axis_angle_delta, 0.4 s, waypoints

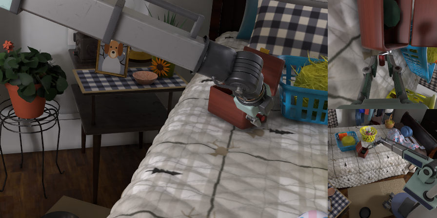R 883 -90 737, 53 49 -70, 66 28 70, 24. Base. Camera 337 -1024 1208, 27 87 -41, 96 -27 8

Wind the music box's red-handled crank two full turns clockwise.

position: 0.0 -0.3 0.0; rotation: 0.35 -0.94 -0.03 5.9
base: 0.0 0.0 0.0
